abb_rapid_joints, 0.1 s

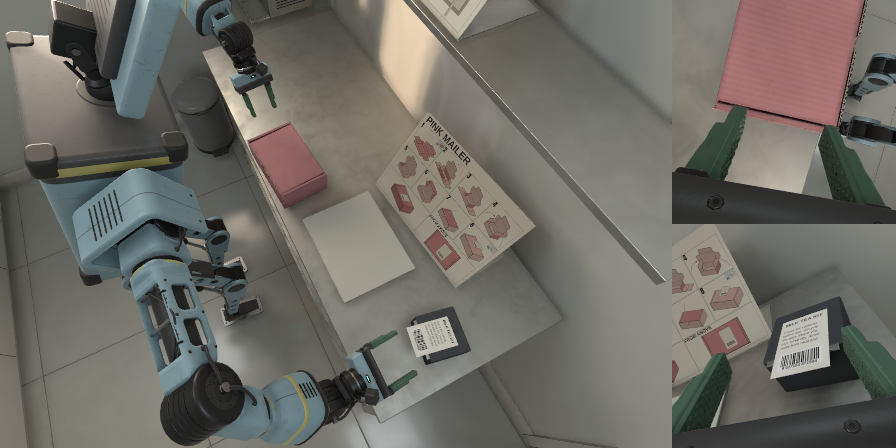R joints 44 96 -80 87 78 48 -150, 420 -653 144, 98 6 -17, 1 -97 -26, 90. L joints 131 55 -124 126 -81 45 -21, 396 163 183, 5 -43 -90, -100 -9 -1, 60. Torso joints 454. Base. Camera 235 -677 1071, 19 39 -90, 90 -44 0
T_ROB_R: MoveAbsJ [43.9,96.0,-79.7,86.6,77.7,47.9,-149.6], vmax, fine, tool0;
T_ROB_R: g_MoveTo 90.0;
T_ROB_L: MoveAbsJ [130.8,54.6,-123.7,126.4,-81.4,45.2,-21.3], vmax, fine, tool0;
T_ROB_L: g_MoveTo 59.8;
Set_torso [453.9];
Set_base [0.0,0.0,0.0];

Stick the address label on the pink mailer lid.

T_ROB_R: MoveAbsJ [43.7,95.6,-79.5,86.3,77.3,47.6,-145.2], vmax, fine, tool0;
T_ROB_R: g_MoveTo 50.1;
Set_base [-0.1,0.0,0.0];
